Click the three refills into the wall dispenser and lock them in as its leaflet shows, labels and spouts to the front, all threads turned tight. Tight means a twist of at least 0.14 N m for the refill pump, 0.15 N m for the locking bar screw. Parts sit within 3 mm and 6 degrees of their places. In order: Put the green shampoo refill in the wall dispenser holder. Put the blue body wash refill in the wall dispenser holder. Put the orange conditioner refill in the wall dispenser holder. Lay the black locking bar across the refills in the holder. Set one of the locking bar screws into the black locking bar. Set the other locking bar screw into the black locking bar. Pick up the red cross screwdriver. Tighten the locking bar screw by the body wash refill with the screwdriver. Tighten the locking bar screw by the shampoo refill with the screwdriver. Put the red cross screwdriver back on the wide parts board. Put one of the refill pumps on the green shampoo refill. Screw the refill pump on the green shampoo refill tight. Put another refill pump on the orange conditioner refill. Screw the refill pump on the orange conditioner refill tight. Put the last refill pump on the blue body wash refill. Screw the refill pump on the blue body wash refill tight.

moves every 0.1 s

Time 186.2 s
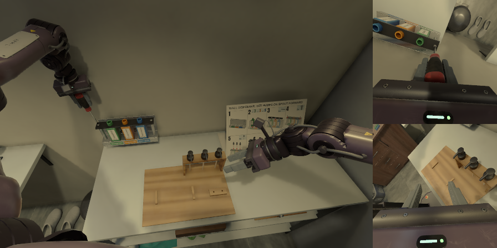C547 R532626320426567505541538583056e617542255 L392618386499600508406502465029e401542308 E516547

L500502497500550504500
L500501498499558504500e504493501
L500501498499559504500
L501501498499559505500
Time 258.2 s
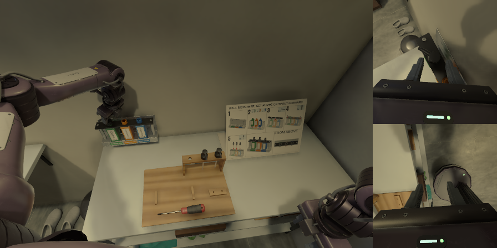C548 R583647273504600501510500401050e627552222 L406643390457588520542500591046e408554313 E516547

L490515501
L495508500
L498503500
hold
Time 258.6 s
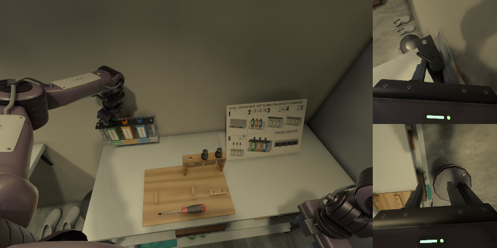C547 R584646273505600501510500401050e628552223 L404648391457588519539500592031e411557314 E516547

hold
hold
hold
hold
L500500499500518500500
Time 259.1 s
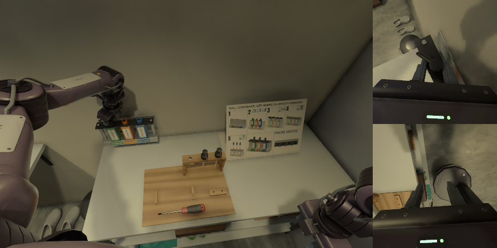C547 R584647273504600501510500401050e627552223 L404648391457588520543500590031e410557314 E516547

L500500500500536500500
L500500500499548499500
L501500500499554499500e460490468
L501500500500556500500
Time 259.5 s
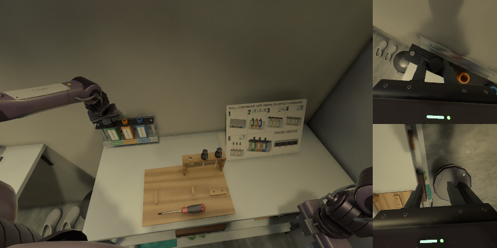C547 R584646274504600501510500401050e628552223 L405648392483588543593500537031e393553302 E516547

L502500499500557500500
L502500499500557500500
L502500498500557500500
L502500498500554500500
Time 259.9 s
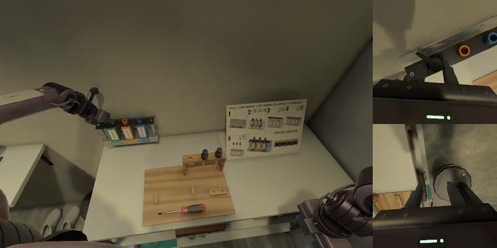C547 R584647274505600501510500401050e628552223 L405648392522588541588500453031e386552294 E516547

L502500498500548500500
L502500498500534500500e520507521
L501500498500520500500
L501500498501510500500
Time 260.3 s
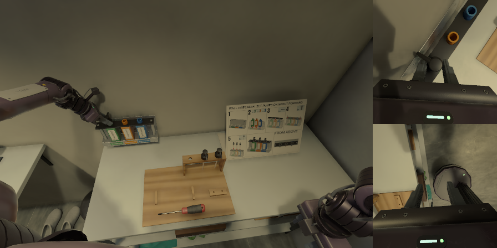C547 R584647273505600501510500401050e628552223 L405649391539588527558500419031e392554301 E516547

L501500498500504501515
hold
L501500498500500500500
hold
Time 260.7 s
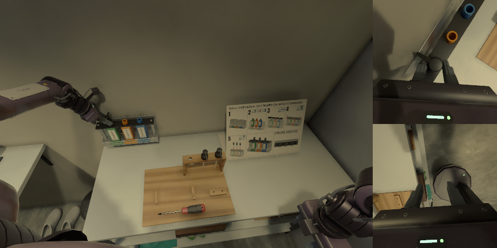C547 R584647273505600501510500401050e628552223 L406649391539588527557500418034e393554302 E516547

hold
hold
L500498499500497500500
L500499499500482500500
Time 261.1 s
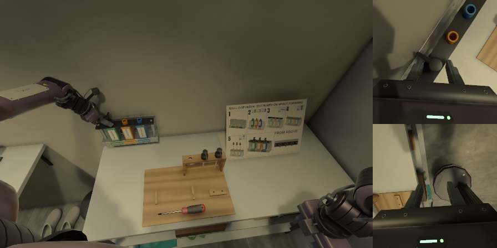C548 R584647273505600501510500401050e628552223 L405649391537588528561499421046e393554301 E516547

L500499499500465500500
L499498499500453501500
L499497499501446501500
L499498499501444500500
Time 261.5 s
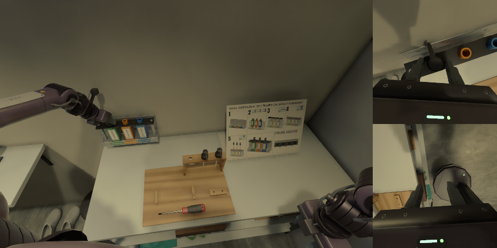C547 R584647274505600501510500401050e628552223 L405649392508588546599500483046e385555293 E516547

L499499500500443500500e513499517
L498500500500443500500
L498498500500443501500
L498499498500446501500
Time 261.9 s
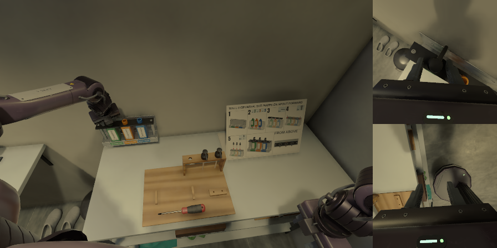C547 R584647274505600501510500401050e628552223 L404649392471588536577500563046e393556302 E516547

L499498497500452501500
L500498496500465500500
L500499497500479500481
L499499497500489500500
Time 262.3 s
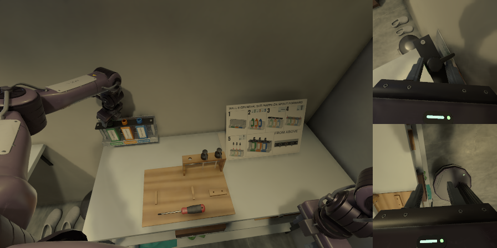C548 R583647273504600501510500401050e627552222 L404649391457588520541500591046e408560312 E516547

hold
L500499499500499500500
hold
L500499499
